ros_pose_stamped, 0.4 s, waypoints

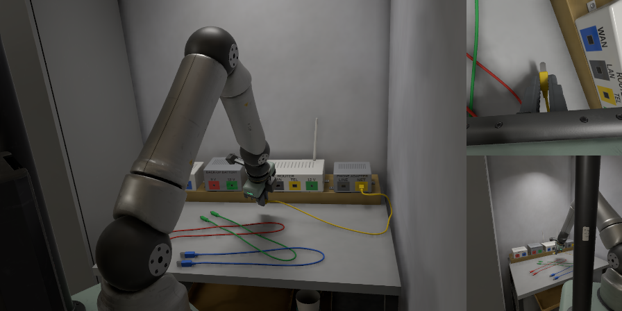R 562 325 60, 35 37 -86, 85 27 46, 11. Base. Camera -162 -590 621, 54 77 -34, 80 -60 -10
pose: {position: {x: 0.5616, y: 0.3246, z: 0.0604}, orientation: {x: 0.545, y: 0.797, z: 0.258, w: 0.042}}
gripper: {position: 0.0108}
base: {forward: 0.0000, left: 0.0000, turn_left: 0.000}

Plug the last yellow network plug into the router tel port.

pose: {position: {x: 0.5951, y: 0.3083, z: 0.0731}, orientation: {x: 0.610, y: 0.657, z: 0.346, w: 0.278}}
gripper: {position: 0.0000}
base: {forward: -0.0001, left: 0.0001, turn_left: 0.000}
